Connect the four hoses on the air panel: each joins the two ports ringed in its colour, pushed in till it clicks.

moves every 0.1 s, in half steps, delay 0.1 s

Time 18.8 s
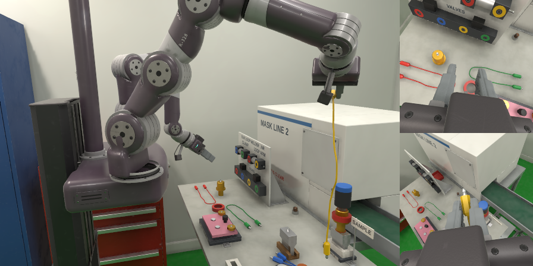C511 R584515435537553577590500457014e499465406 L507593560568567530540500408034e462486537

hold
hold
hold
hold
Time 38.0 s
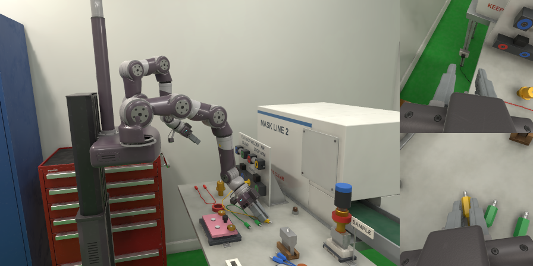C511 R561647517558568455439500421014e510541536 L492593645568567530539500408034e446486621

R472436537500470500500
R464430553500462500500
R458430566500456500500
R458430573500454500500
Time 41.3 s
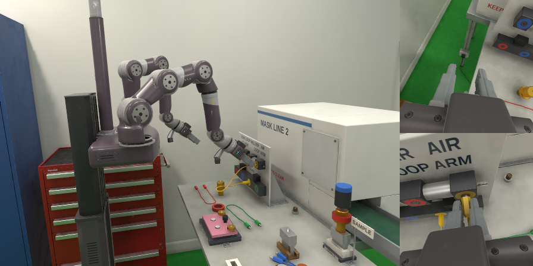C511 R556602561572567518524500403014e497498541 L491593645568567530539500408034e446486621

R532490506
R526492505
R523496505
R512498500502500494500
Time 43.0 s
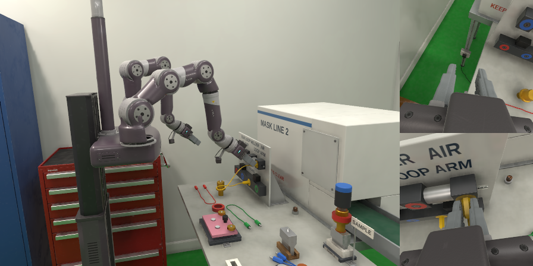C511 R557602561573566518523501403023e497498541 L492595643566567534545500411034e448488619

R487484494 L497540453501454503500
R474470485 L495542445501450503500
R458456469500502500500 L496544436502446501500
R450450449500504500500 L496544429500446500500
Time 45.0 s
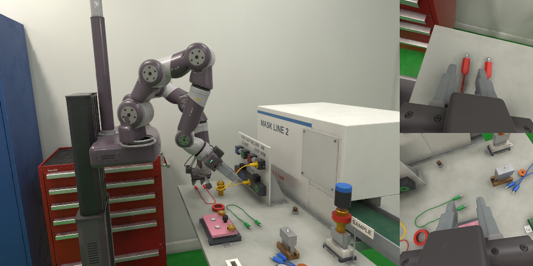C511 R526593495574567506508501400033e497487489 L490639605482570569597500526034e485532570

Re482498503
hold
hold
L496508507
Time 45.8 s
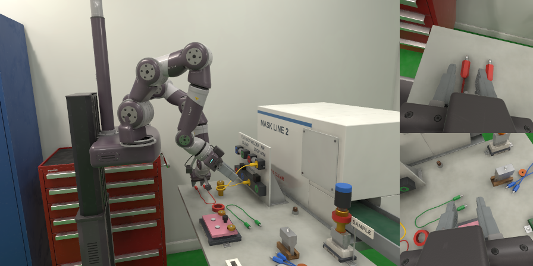C511 R527593495574567506507501400033e495486489 L490642608482570569597500526034e485535572

L494518513
L496510507
L497506505500500500466
L498504503
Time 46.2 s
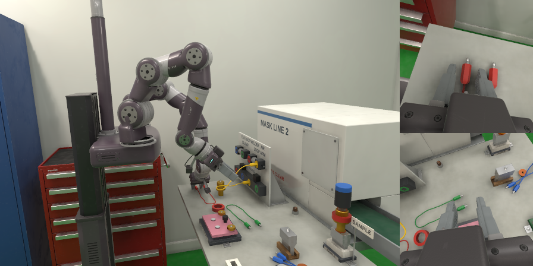C511 R527593495574567506507501400033e495486489 L489647611482571568597500526034e485539574

hold
hold
L499498502
L495482504498508499500
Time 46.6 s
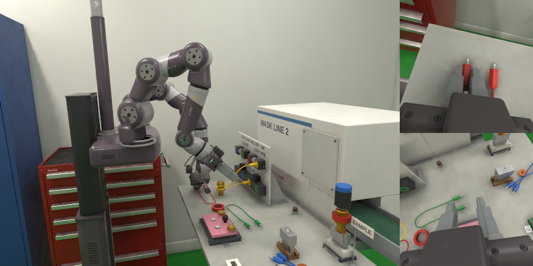C511 R527593495574567506507501400033e495486489 L489647611481571568597500526015e485539574

L490460508499520497500
L485438512501532498500
L484424518502540501500
L491420525502546501500
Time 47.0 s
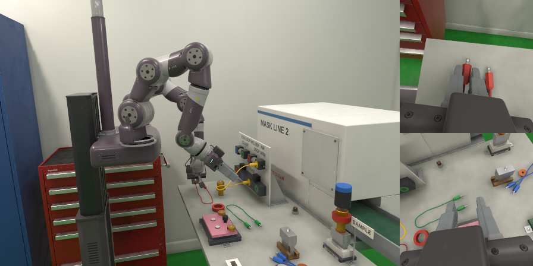C511 R527593495574567506507501400033e495486489 L487638613494571570600499509015e483531574

L498420532502550501500
L505428537502554501500
L512436541502554501500
L521446545501554498500
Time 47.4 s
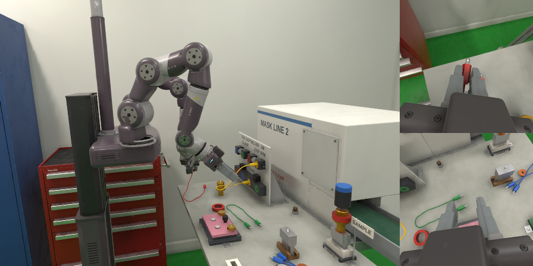C511 R527593495574567506507501400033e495486489 L487624618516571568597500477015e475514578

L527456543501554498500
L532466539501554498500
L538474534500554500500
L546488525500554500500
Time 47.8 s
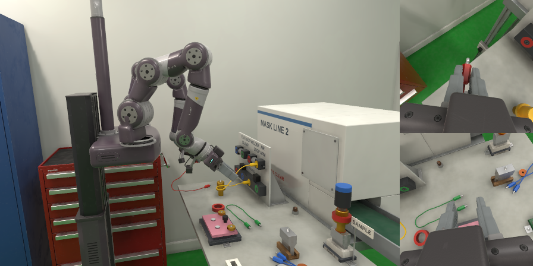C511 R527593495574567506508501400033e495486489 L493614628544571555578500437015e469505593

L551500514498552499500
L554518501498550499500
L557532489500546500500
L568550479500542500500
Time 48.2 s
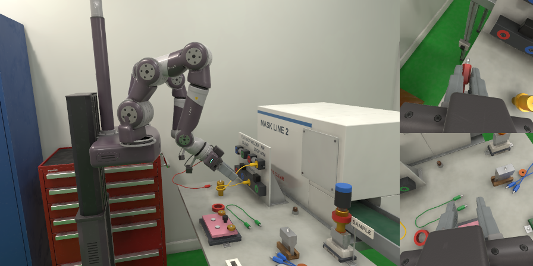C511 R526593495574567506507501400033e495486489 L504616630561571535550500414015e467505607

R498500499 L581562474498540499500
L587560480498534499500
L586550489498526499500
L569534497
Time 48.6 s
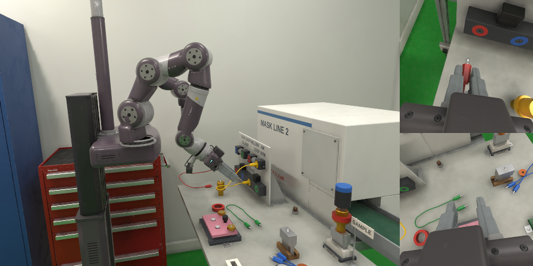C511 R527593495574567506507501400033e495487489 L521628627568571519526500404015e472517612

L548520503500506500500
L526508500
hold
hold
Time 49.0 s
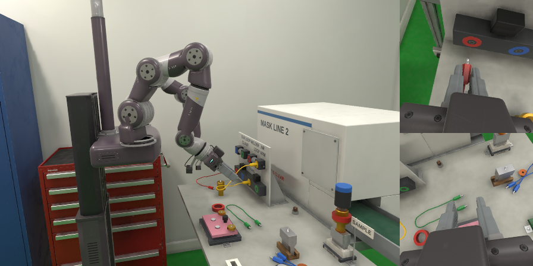C511 R527593495574567506507501400033e495487489 L530632627569571515522500402015e476523613

hold
hold
hold
L499498502
L503498502
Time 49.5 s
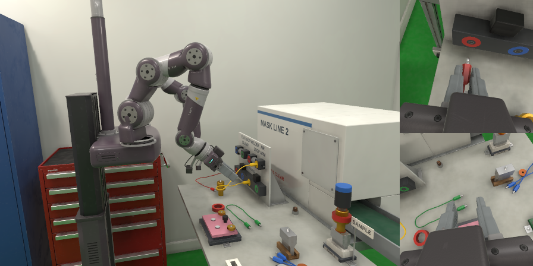C511 R527593495574567506507501400033e495487489 L530632627569571516522500402015e476524613

L513498501499500497500
L522498502500500496500
L528496504500500496500
L527496506
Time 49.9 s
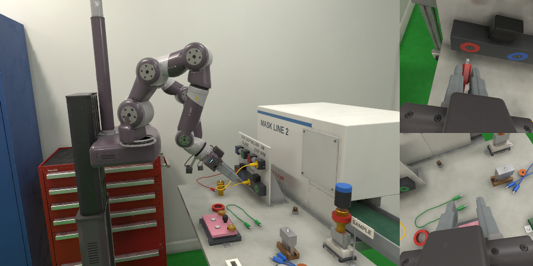C511 R527593495574567506507501400033e495487489 L533632627570570516522500402015e477525613

L521498504501500498500
L518496505
L517498504
L520496506
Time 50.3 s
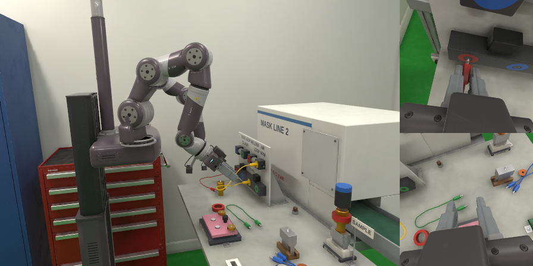C511 R526593495574567506507501400033e495487489 L538632628570569516522500402015e478526612

L527494506502500494500
L525494506
L531494508501500491500
L533492507
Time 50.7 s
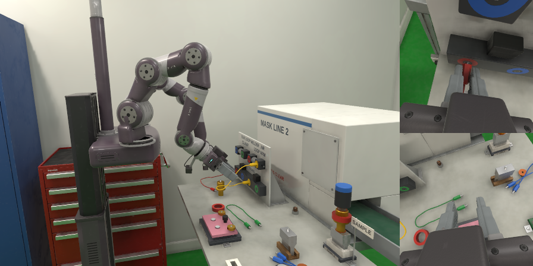C511 R526593495574566506507501400033e495487489 L540632629570570516522500402015e479527612

L535488508
hold
L529496507
L517498504
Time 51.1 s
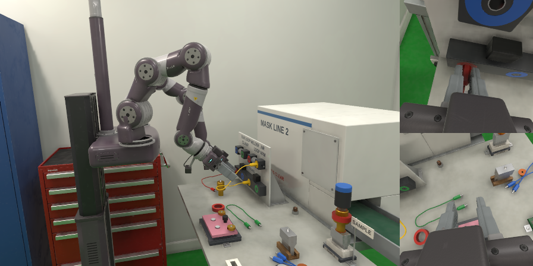C511 R526593495574566506507501400033e495487489 L541631629571569516522500402015e479527613

L506498502500500496500
L498500499501500498500
L496500500499500502500
L494502498
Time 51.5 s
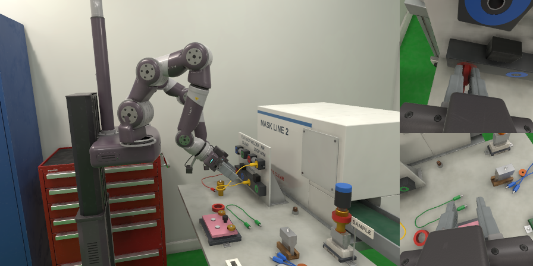C511 R527593495574567506507501400033e495487489 L541631629571568516522500402015e479526613

hold
hold
hold
L496500500501500503500
L496500500501500503519
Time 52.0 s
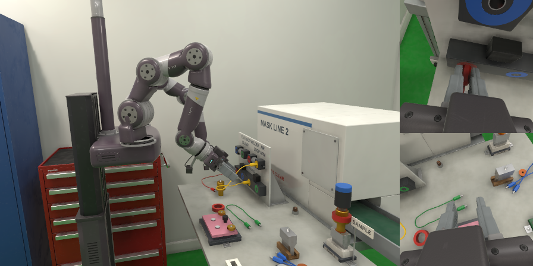C511 R527593495574567506507501400033e495487489 L541631629571568516522500402015e479526613

hold
hold
hold
L498496499500500500506
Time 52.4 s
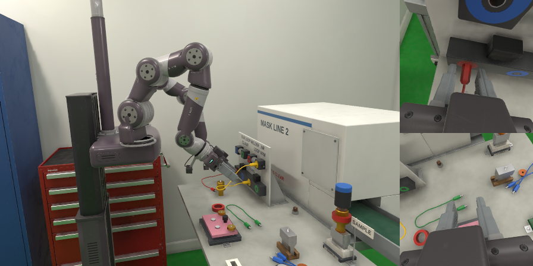C511 R527593495574567506507501400033e495487489 L541631629570569516522500402034e479526613

L488486497500506500500
L475472494500516500500
L461456494500528500500
L449450494500538500500
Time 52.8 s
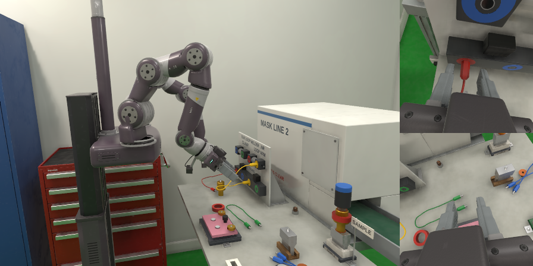C511 R527593495574567506507501400033e495487489 L538628628571569511515500401040e478523614

L444458495498548499500
L446472496498552499500
L448492495499554502500
L449508494499554502500
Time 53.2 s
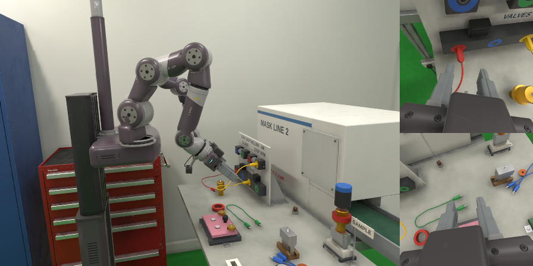C511 R526593495574567506507501400033e495487489 L527620627571569487481501402040e471514624

L446520484500554500500
L443530470498554499500
L441540455500554500500
L442548446499552502500
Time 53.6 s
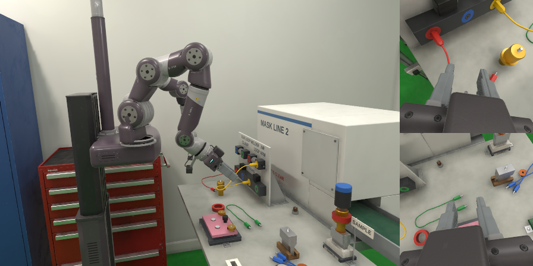C511 R527593496574567506507501400033e495487489 L515626622560570461445500417040e469517634

L454550449499548502500
L470546457500542500500
L486538470500532500500
L495528482500522500500
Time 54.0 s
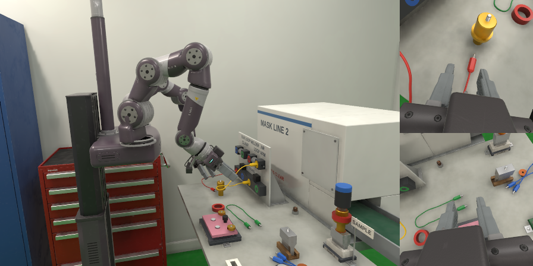C511 R527593495574567506507501400033e495487489 L507636612543570443421500439040e471527637

L498514492500512500500
hold
hold
hold
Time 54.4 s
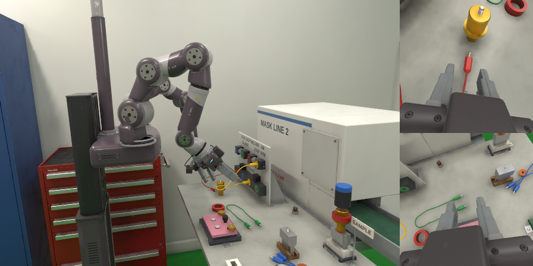C511 R527593495574567506507501400033e495487489 L507639611539570440416500445040e473532636

hold
L501506491502500501494
L505516482
L507524474501502498500
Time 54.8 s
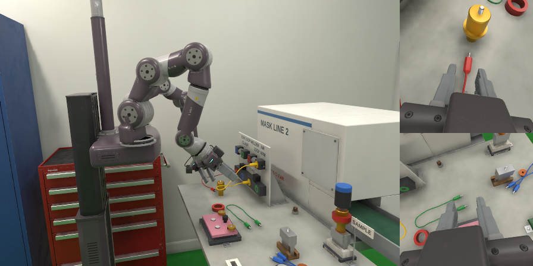C511 R526593496574567506507501400033e495487489 L508640610538570440416499446034e473532636

L507528474
L506526480
L504520486
L503512492
